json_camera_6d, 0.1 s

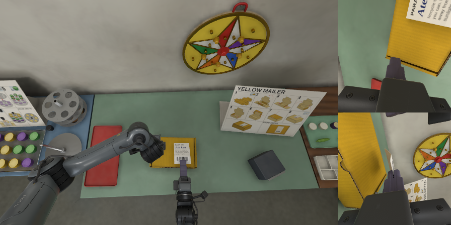R 64 234 752, 0 -84 55, 0 -55 -84, 0. L -61 148 789, 0 6 100, 0 100 -6, 0. Base. Head 0 69. Camera 937, 0 -36 -93
{"right": {"position": [0.064, 0.234, 0.752], "rotation": [-1.000, 0.000, 0.000, 0.000, -0.549, -0.836], "gripper": 0.000}, "left": {"position": [-0.061, 0.148, 0.789], "rotation": [1.000, -0.002, -0.002, 0.002, 0.998, -0.056], "gripper": 0.000}, "base": [0.000, 0.000, 0.000], "head": [0.001, 1.199]}

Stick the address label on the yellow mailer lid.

{"right": {"position": [0.042, 0.231, 0.775], "rotation": [-1.000, -0.021, 0.003, 0.009, -0.547, -0.837], "gripper": 0.000}, "left": {"position": [-0.061, 0.148, 0.789], "rotation": [1.000, -0.002, -0.003, 0.002, 0.998, -0.056], "gripper": 0.000}, "base": [0.000, 0.000, 0.000], "head": [0.004, 1.198]}
